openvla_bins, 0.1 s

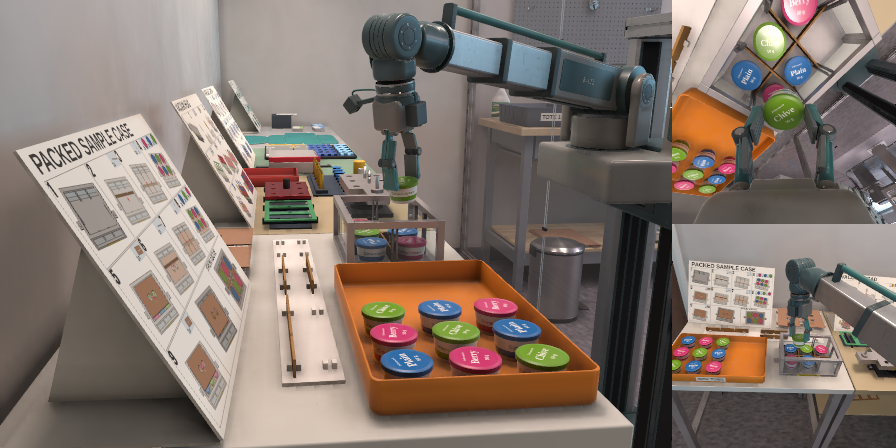R 110 -79 1061, 11 93 36, 62 -34 70, 53. Camera 328, 0 -97 -24

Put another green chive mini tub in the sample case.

126 124 148 130 129 125 130
